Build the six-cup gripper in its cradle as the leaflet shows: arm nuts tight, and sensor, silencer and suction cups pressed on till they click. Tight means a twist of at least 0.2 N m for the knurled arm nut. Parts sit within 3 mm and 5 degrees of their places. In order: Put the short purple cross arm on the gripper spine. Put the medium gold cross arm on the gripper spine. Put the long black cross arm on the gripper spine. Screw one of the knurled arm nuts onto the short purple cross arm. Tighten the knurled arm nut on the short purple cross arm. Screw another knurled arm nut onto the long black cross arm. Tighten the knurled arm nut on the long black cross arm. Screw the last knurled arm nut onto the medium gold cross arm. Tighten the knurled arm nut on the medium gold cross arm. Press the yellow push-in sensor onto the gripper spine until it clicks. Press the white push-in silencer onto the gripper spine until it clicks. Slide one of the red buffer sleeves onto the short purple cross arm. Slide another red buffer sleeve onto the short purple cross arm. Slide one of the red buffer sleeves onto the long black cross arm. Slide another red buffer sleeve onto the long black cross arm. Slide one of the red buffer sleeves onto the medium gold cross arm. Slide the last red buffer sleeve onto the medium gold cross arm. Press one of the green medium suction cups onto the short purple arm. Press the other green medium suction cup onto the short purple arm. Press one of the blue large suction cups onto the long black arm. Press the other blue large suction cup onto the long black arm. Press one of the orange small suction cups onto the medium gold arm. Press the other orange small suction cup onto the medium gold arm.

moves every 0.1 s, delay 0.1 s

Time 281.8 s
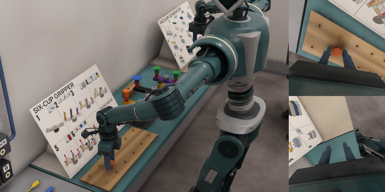C531 R571722749500600500579500439039e646660744 L466756547500600500521500598034e518664507

hold
hold
hold
hold
L500492500
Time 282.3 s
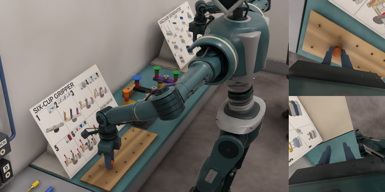C531 R571722749500600500579500439039e646660744 L466756547500600500521500598027e518664507

L501484501
L504479508500499500500
L509478517
L517477531500498500500
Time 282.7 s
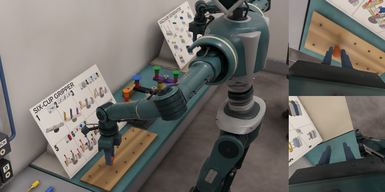C531 R571722749500600500579500439039e646660744 L467751548500600500521500598027e520663506

L524477543500496500500
L528479552500495500500
L530480556500495500500
Re500501500 L531481557500495500500e472498519
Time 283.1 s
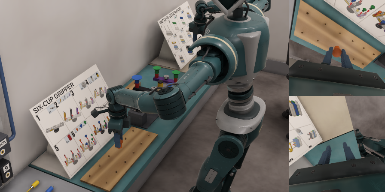C531 R571722749500600500579500439039e646660744 L474742561500600500517500599027e518663507

L532481557500495500500e466496525
L531480557500494500500e462494532
L532481557500494499500e460494540
L531481557501494499500e460493547
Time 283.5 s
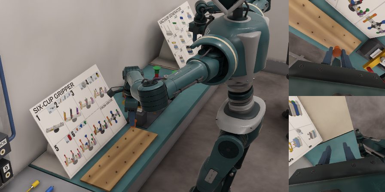C531 R571722749500600500579500439039e646661744 L488733588499600500508500600027e504662517

Re500499500 L531482555500494499500e462492554
L529485551500495500500e467493557
L526489546501495500500e474493553
L521495538501495500500
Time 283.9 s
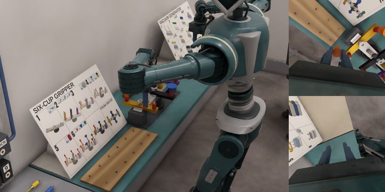C531 R571722749500600501579500439039e646661744 L501726611500600499501501600027e488659539

L516500530501496499500
L511507519
L505508510
L502506503
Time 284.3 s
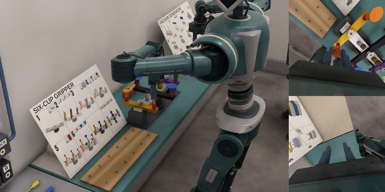C531 R571723749500600500579500439039e645659745 L508725624500600500495500600027e482659555

L500503501500500500497
L500500500500500500505
L500500500
hold
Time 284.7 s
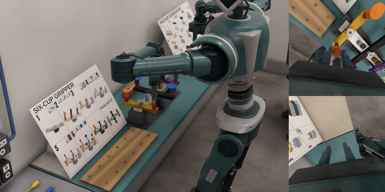C531 R571722749500600500579500439039e646659744 L509727625500600500495500600030e482660557

hold
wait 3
L500502499500500501500
L500504499
L501505499500500500504
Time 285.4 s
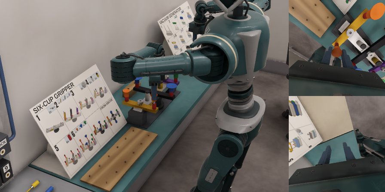C531 R571722749500600500579500439039e646659744 L509727625500600500495500600031e482660557

L500506500
L500506500
L500506500501500500490
L500505500
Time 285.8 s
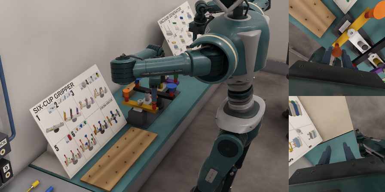C531 R571722749500600500579500439039e646659744 L509730625500600500495500600031e482661557

L499505500
L499504500
L499505500
L499507500
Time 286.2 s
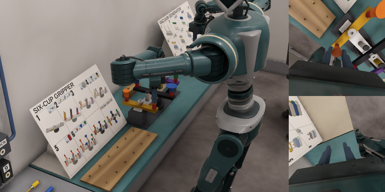C531 R571722749500600500579500439039e646659744 L509731625500600501495499600030e482662556

L499510500
L499500500
L499500500
hold
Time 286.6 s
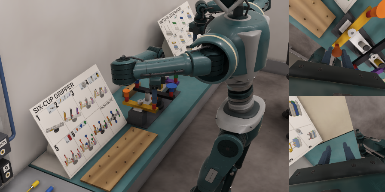C531 R571723749500600500579500439039e646659744 L509731625500600501495499600030e482662556

hold
hold
hold
L499499500
L499498500
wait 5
L500500500
hold
hold
hold
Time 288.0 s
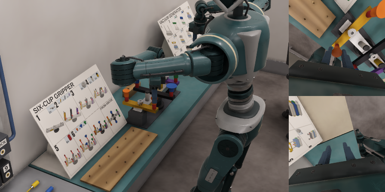C531 R571722749500600500579500439039e646659744 L509731625500600501495499600030e482662556

L500500500500500500512
hold
hold
hold
hold
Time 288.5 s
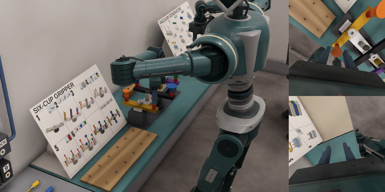C531 R571722749500600500579500439039e646659744 L509731625500600501495499600042e482662556

hold
L499491500
L498480499
L493470496500502501500
L488465492499505500500
